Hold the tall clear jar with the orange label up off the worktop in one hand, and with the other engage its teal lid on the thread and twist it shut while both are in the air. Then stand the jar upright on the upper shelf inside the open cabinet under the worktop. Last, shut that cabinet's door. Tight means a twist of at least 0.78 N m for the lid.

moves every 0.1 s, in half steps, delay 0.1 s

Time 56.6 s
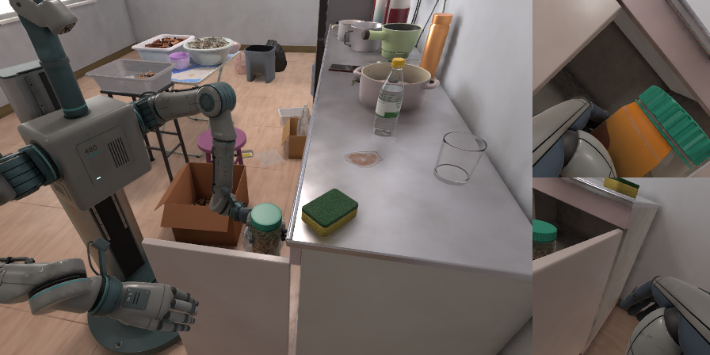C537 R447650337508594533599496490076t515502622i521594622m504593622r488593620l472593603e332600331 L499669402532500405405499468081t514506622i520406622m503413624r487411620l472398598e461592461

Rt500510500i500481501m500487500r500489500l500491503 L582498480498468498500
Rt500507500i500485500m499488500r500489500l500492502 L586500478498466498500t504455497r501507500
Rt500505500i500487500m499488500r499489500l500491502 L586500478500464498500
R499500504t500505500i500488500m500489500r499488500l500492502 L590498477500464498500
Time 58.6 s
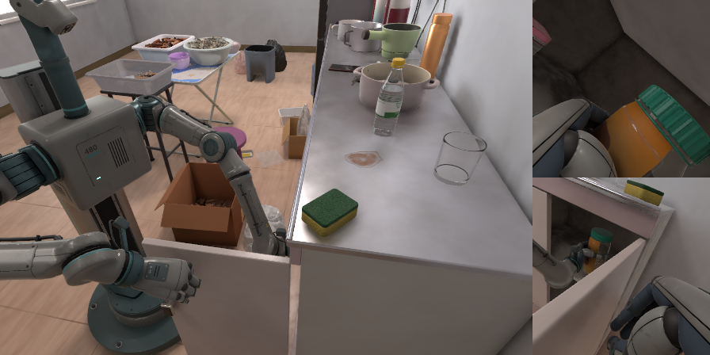C537 R451650351506594533600496493005t515538622i521558622m504558622r487559620l472560608e337597331 L548676392578496438437501422081t515506622i520406622m503413624r488411620l472398598e459625453

L500502500
L500506500
L498510500
L498508500t501455497
L500508500
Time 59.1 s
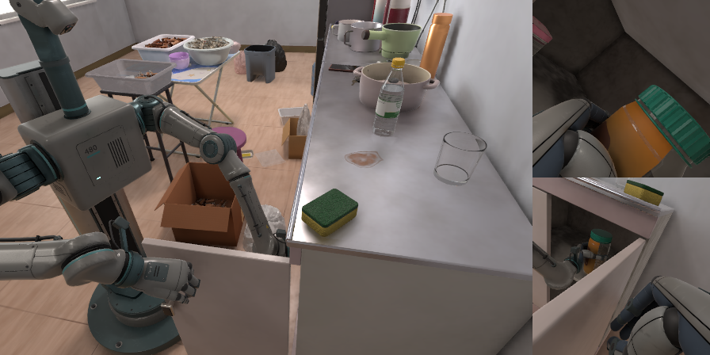C537 R451650351506594533600496493005t515538622i521558622m504557623r487559620l472560608e337597331 L548677392578496438438501422081t515506622i520406622m503413624r488411620l472398598e458627452

L500508500
L500508500
L500506500
L500510500
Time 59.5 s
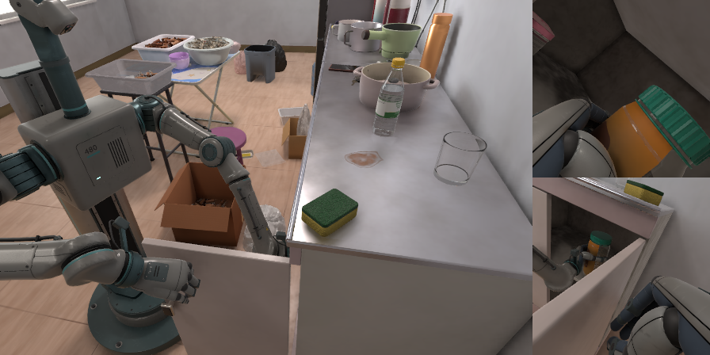C537 R451650351506594533600496493005t515538622i521558622m504557623r487559620l472560608e337597331 L548679391578496437437501422081t514506622i520406622m503413624r488411620l472398598e457629452

L500514500
L500498500
L500498502
hold
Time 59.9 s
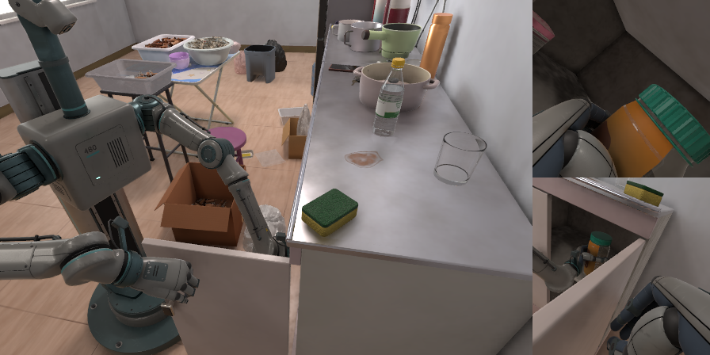C537 R451650351506594533600496493005t515538622i521558622m504557623r487559620l472560608e337597331 L548679391578497437437501422081t515506622i521406622m504413624r488411620l472398598e457629452

hold
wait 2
Lt499473501i500510502m501512499r500504500
Lt500495501i500502500m500502500r500501500
Lt500502500i500499500m500498500r500498500l500498499
